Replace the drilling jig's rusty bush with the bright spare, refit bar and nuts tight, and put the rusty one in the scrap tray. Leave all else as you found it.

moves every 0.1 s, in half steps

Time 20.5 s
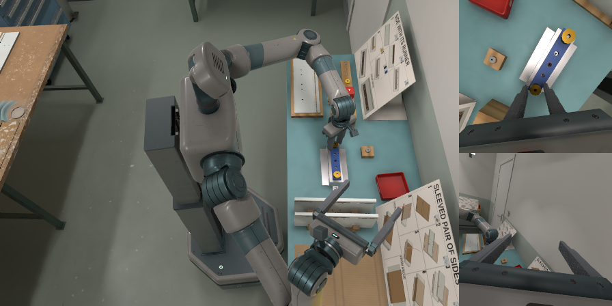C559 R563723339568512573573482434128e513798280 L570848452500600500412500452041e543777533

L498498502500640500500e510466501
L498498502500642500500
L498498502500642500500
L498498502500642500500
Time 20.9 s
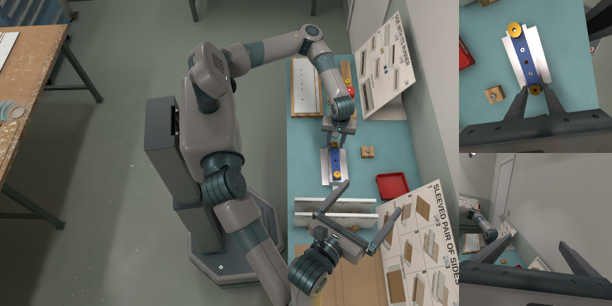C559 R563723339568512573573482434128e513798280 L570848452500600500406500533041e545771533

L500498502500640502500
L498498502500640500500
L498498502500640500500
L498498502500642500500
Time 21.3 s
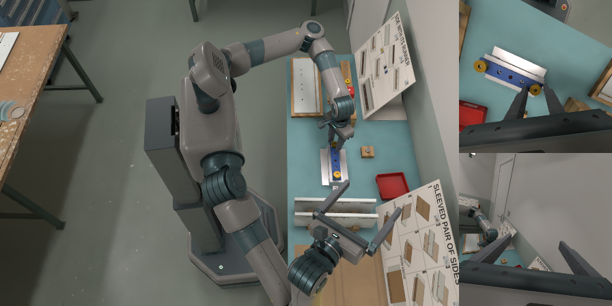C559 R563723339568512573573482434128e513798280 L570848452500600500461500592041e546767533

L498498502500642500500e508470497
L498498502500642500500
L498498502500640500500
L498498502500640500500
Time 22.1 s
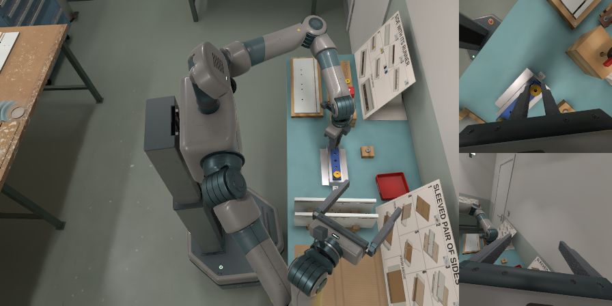C559 R563723339568512573573482434128e513798280 L570848452500600500560500580029e547761532

L500498502500364500500e498516498
L500498502500358500500
L500498502500358500500
L499498504500358500500
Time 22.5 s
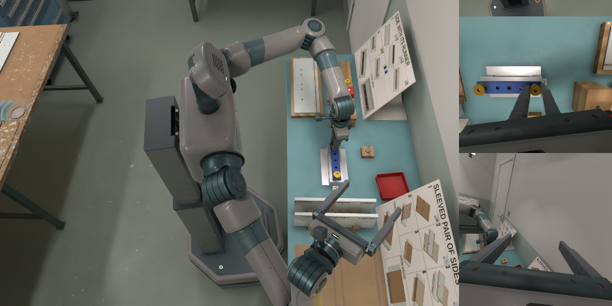C559 R563723339568512573573482434128e513798280 L570848452500600500481500598029e547764533

L499498504500358500500
L499498504500360500500
L499498504500358500500
L499498504500358500500
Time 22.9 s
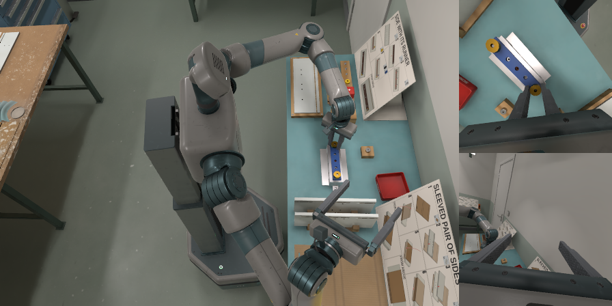C559 R563723338568512573573482434128e513798280 L570848452500600500415500552029e545769533

L497498504500358500500
L497498504500358500500e494524497
L497498504500358500500
L497498504500358500500
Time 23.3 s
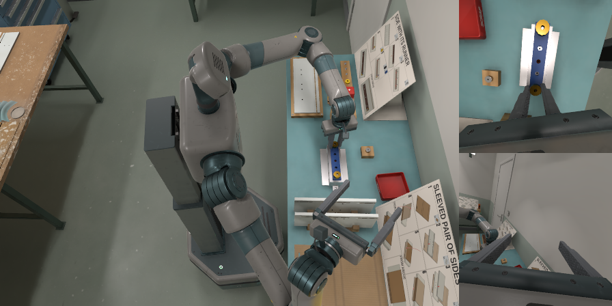C559 R563723339568512573573482434128e513798280 L570848452500600500404500471029e544773533

L497498504500360500500
L497498504500360500500
L497498504500358500500
L497498504500358500500
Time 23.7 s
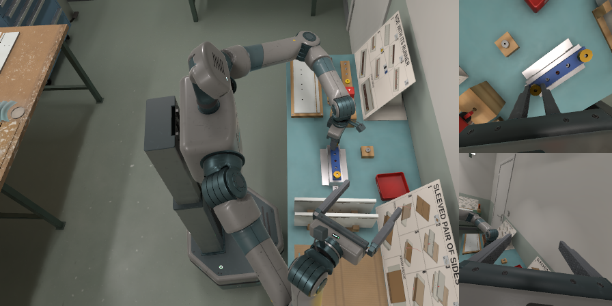C559 R563723339568512573573482434128e513798280 L570848452500600500457500410029e542779533

L497498504500358500500
L495498503500360500500e491530495
L495498503500358500500
L495498503500358500500
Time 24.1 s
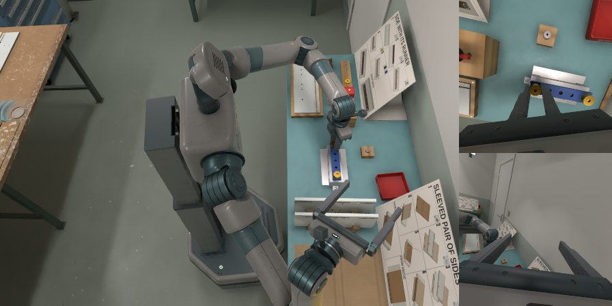C559 R563723339568512573573483434128e513798280 L570848452500600500538500408029e540785532

L496498501500358500500
L496498501500360500500
L496498501500360500500
L498498502500360500500
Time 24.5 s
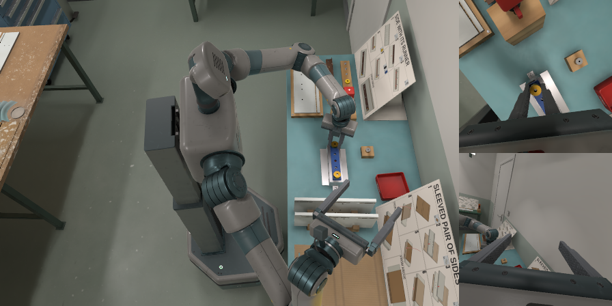C559 R563723339568512573573482434128e513798280 L570848452500600500594500466029e538791530

L498498502500366500500
L498498502500404500500
hold
L498498502500484500500
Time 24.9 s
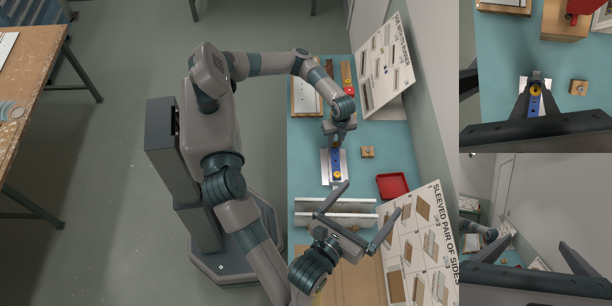C559 R563723339568512573573482434128e513798280 L570848452500600500598500518029e536797529

hold
hold
L498498502500546500512e509478505
L498498502500594500500
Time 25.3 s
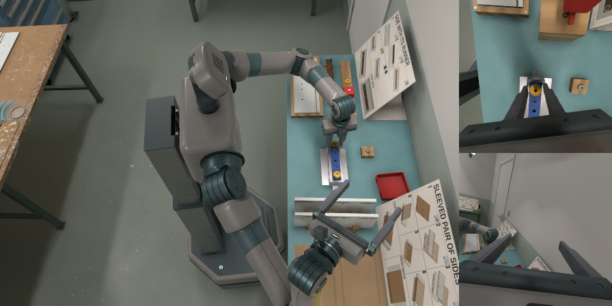C559 R563723339568512573573482434128e513798280 L570848452500600500600500506041e536797529

L498498502500630500500
L498498502500640500500
L498498502500640500500
L498498502498640500500
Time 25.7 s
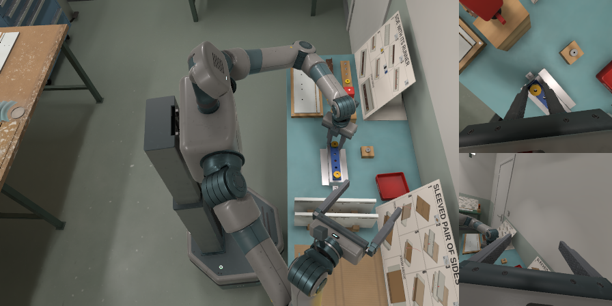C559 R563723339568512573573482434128e513798280 L570848452500600500573500431041e539789531

L498498502498640500500
L498498502498642500500
L498498502500642500500
L498498502500642500500
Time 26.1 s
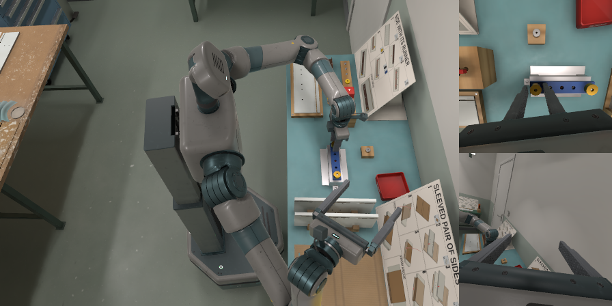C559 R563723339568512573573482434128e513798280 L570848452500600500498500400041e541783532

L498498502500640500500e514462504
L498498502500640500500
L498498502500640500500
L498498502500642500500
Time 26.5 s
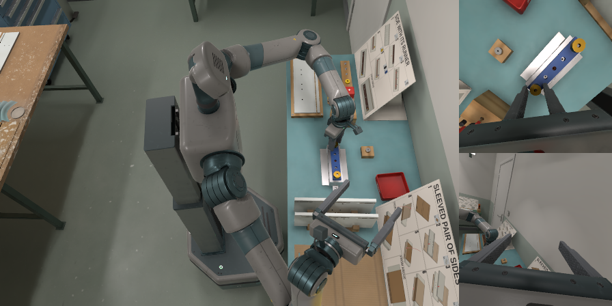C559 R563723339568512573573482434128e513798280 L570848452500600500424501434041e543777533

L497498504500642502500
L498498502500642502500
L498498502498640502500
L498498502498640500500e510466497
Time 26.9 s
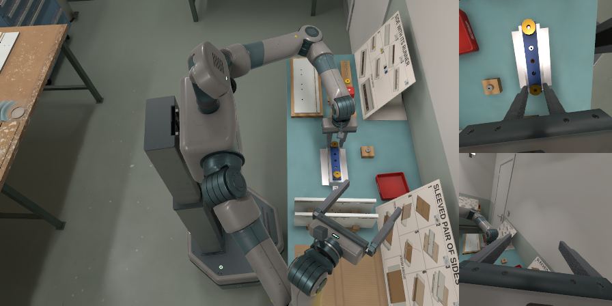C559 R563723339568512573573482434128e513798280 L570848452500600500401500512041e544772533

L498498502498640500500
L498498502500642500500
L498498502500642500500
L498498502500642500500
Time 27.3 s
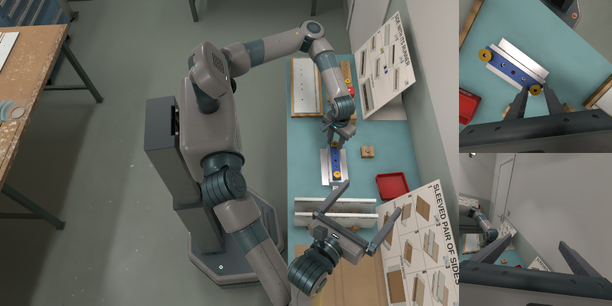C559 R563723339568512573573482434128e513798280 L570848452500600500443500582041e546767533

L498498502500642500500
L498498502500642500500
L498498502500640500500
L498498502500640500500
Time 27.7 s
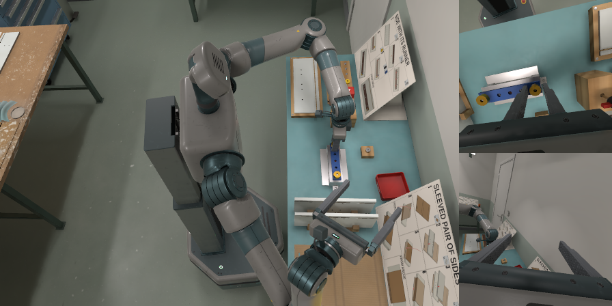C559 R563723339568512573573482434128e513798280 L570848452500600500523500597041e547763533

L498498502500640500500
L498498502500626500460e507476495
L498498502500550500500
L500498502500460500500
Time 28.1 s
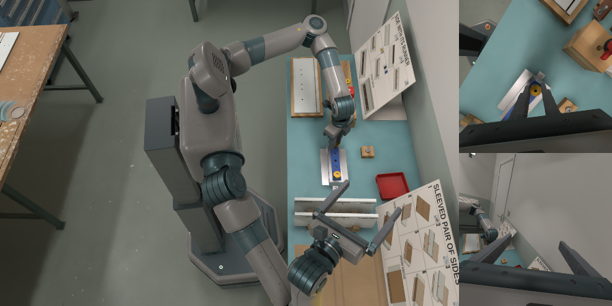C559 R563723339568512573573482434128e513798280 L570848452500600500572500570029e548759532

L500496502500392500500
L500496502500366500500
L500496502500360500500
L500498502500358500500e496520501
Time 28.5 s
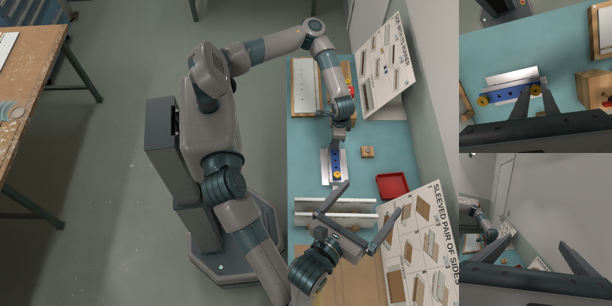C559 R563723339568512573573482434128e513798280 L570848452500600500504500600029e547763532

L500498502500360500500
L499498504500360500500
L499498504500360500500
L499498504500360500500
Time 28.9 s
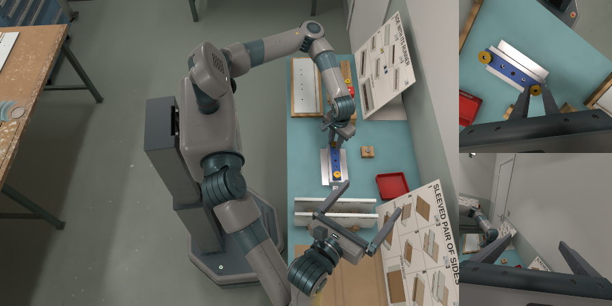C559 R563723338568512573573483434128e513798280 L570848452500600500429500571029e546767533

L499498504500360500500
L499496504500360500500
L499496504500358500500
L497496504500358500500e494522499
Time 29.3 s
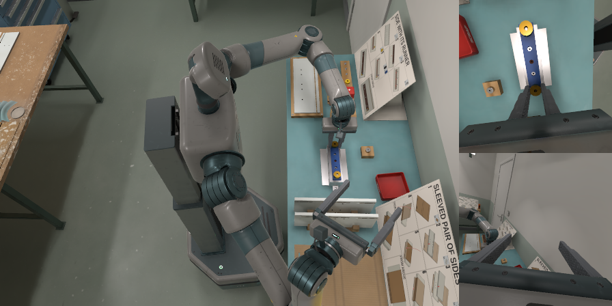C559 R563723339568512573573482434128e513798280 L570848452500600500400500496029e544772533

L497496506500360500500
L497496506500360500500
L497498506500360500500
L497498504500360500500
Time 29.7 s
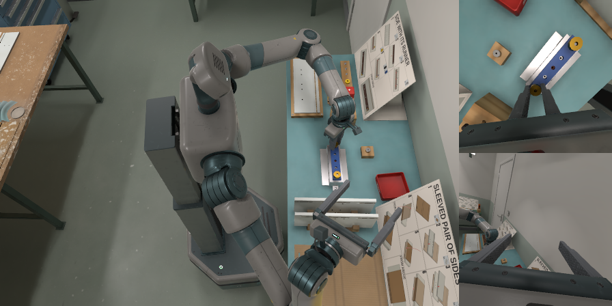C559 R563723338568512573573483434128e513798280 L570848452500600500436500424029e543776533

L497498504500360500500
L495498503500360500500
L495498503500360500500
L495498503500360500500
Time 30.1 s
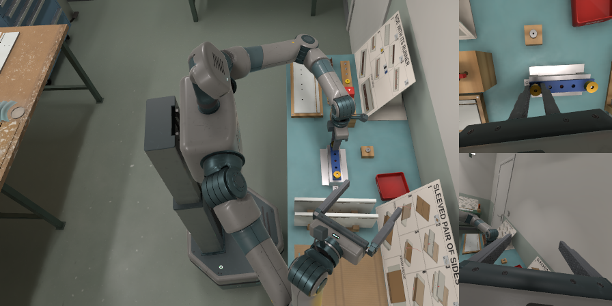C559 R563723339568512573573482434128e513798280 L571848452500600500503500400029e541783532

L495498503500360500500e491530493
L495496503500360500500
L496496501500360500500
L496496501500362500500
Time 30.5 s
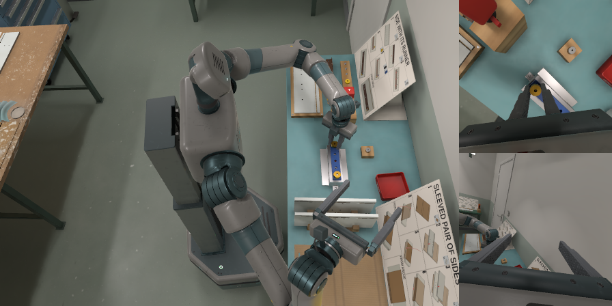C559 R563723339568512573573482434128e513798280 L570848452500600500582500443029e539788531

L496496501500362500500
L496496501500368500500
L498498502500406500500
L498498502500450500500
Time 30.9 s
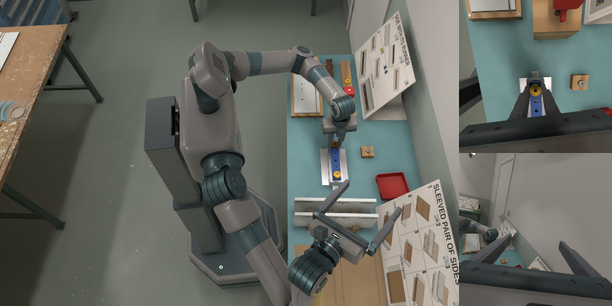C559 R563723339568512573573482434128e513798280 L570847452500600500600500508029e537795529

hold
hold
hold
L498498502500546500512
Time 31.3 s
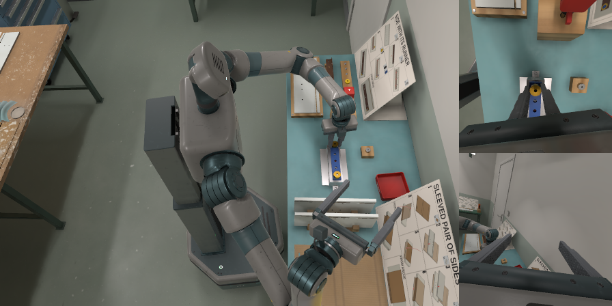C559 R563723339568512573573482434128e513798280 L570847452500600500599500511029e536796529

L498498502500594500500
L498498502500630500500
L498496502500640500500
L498498502498640500500e516454512
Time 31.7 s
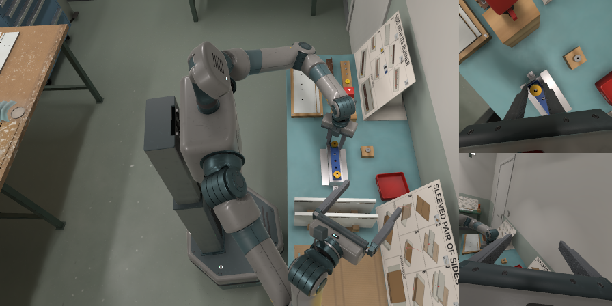C559 R563723339568512573573482434128e513798280 L570847452500600500581500442041e538790530

L498498502498642500500
L498498502498640500500
L498498502500642500500
L498498502500640500500
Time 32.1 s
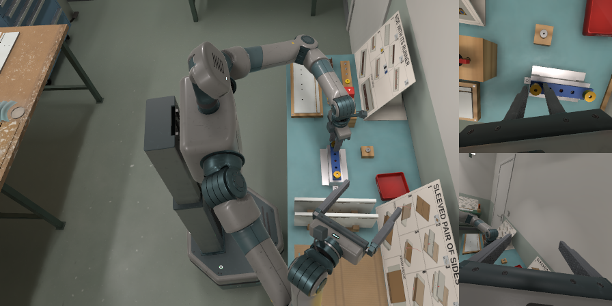C559 R563723339568512573573482434128e513798280 L570847452500600500511500401041e541783532

L498498502500642500500
L498498502500640500500
L498498502500642500500
L498498502500640500500
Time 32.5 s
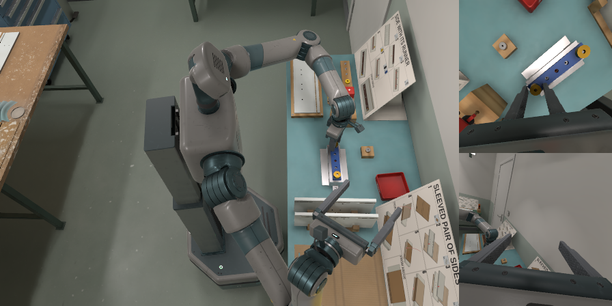C559 R563723339568512573573482434128e513798280 L570847452501600500434501425041e543778533

L498498502500642502500
L498496502500640502500e510466501
L498498502500642500500
L500498502498640500500
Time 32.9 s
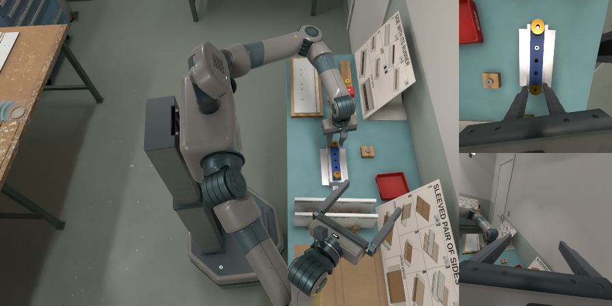C559 R563723339568512573573482434128e513798280 L570847452500600500400500499041e544772533

L498498502498642500500
L498498502500640500500
L498498502500642500500
L498498502500642500500e511468493
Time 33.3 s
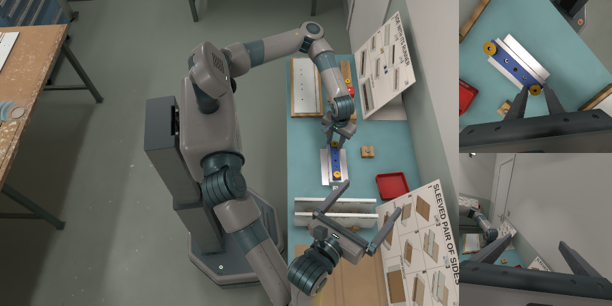C559 R563723339568512573573482434128e513798280 L570847452500600500432500574041e545768533

L500498502500642500500
L498498502500640500500
L498498502500640500500
L498498502500640500500
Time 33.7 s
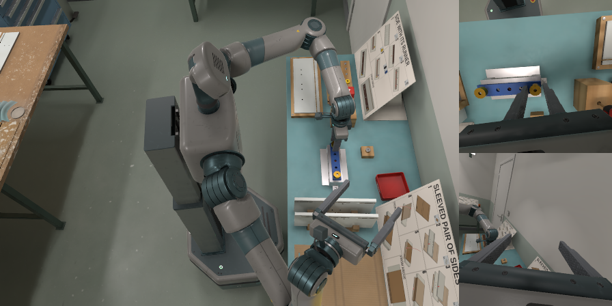C559 R563723339568512573573482434128e513798280 L570847452500600500509500600041e547763533

L498498502500642500500
L498498502500642500500
L498498502500626500460
L498498502500548500500
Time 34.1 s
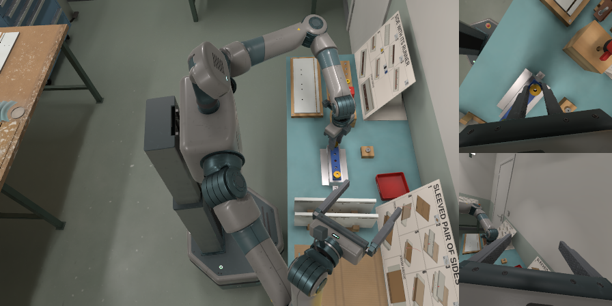C559 R563723339568512573573482434128e513798280 L570847452500600499577500563029e548760532

L498498502500458500500e500502500
L497498504500390500500
L497498504500366500500
L497498504502360500500
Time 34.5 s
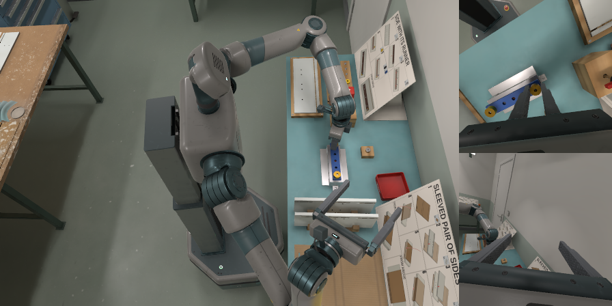C559 R563723339568512573573483434128e513798280 L570847452500600499531501595029e547761533

L497498504500358500500
L497498504500358500500
L497498504500358500500
L497498504500360500500e496522497
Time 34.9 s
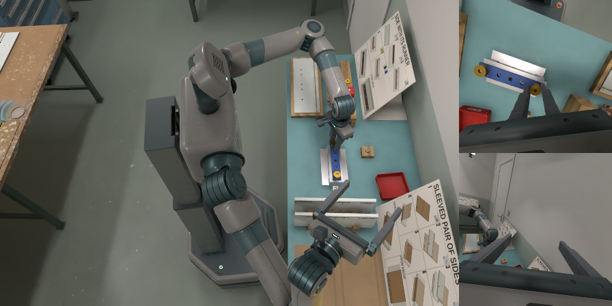C559 R563723339568512573573482434128e513798280 L570847452500600500450500586029e546766533

L497498504500360500500
L497498504500358500500
L497498504500358500500
L497498504500358500500
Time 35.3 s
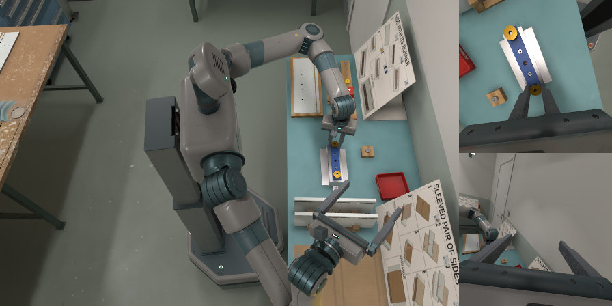C559 R563723339568512573573483434128e513798280 L570847452500600500402500521029e545770533

L497498504500360500500
L497498504500358500500e494524497
L497498504500358500500
L497498504500358500500
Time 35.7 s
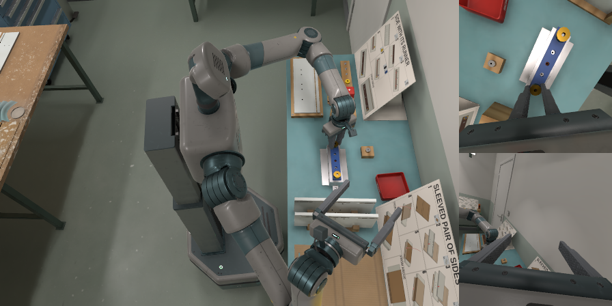C559 R563723339568512573573482434128e513798280 L570847452500600500419500441029e544774533

L497498504500360500500
L497498504500360500500
L497498504500360500500
L497498504500358500500
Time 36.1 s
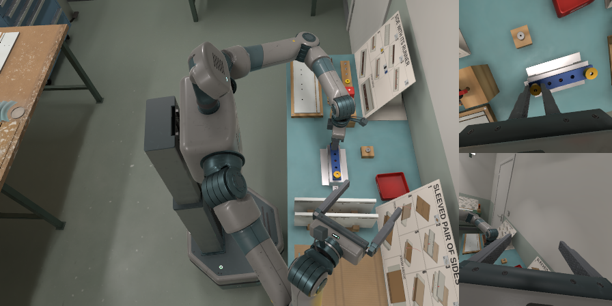C559 R563723339568512573573482434128e513798280 L570847452500600500489500401029e542780533

L497498504500358500500
L497498504500358500500e491532493
L497498504500358500500
L498498502500360500500
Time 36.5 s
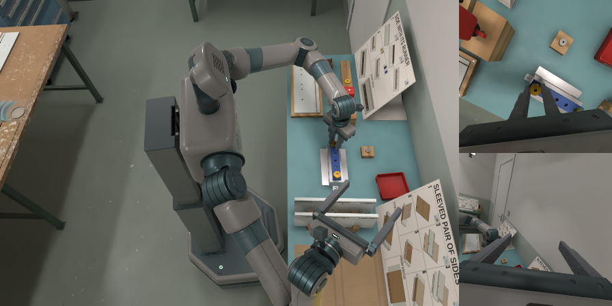C559 R563723338568512573573482434128e513798280 L570847452500600500567500425029e540786532

L498498502500360500500
L498498502500360500500
L498498502500366500500
L498498502500404500500
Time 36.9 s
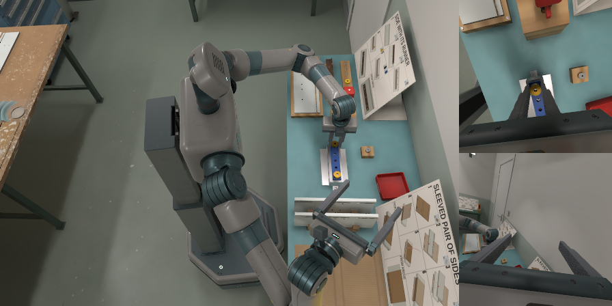C559 R563723339568512573573482434128e513798280 L570847452500600500600500497029e538793530

hold
L497498504500484500500
hold
hold
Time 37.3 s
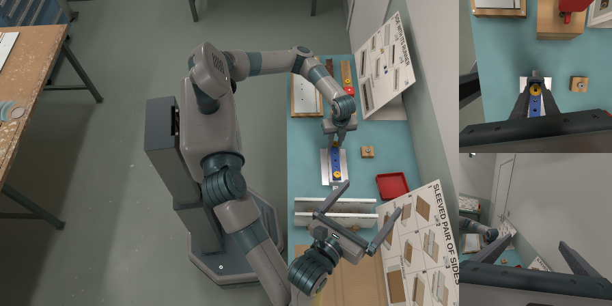C559 R563723339568512573573482434128e513798280 L570847452500600500599500510029e537795529

L497498504500546500512
L498498502500594500500e513466510
L498498502500630500500
L498498502500640500500
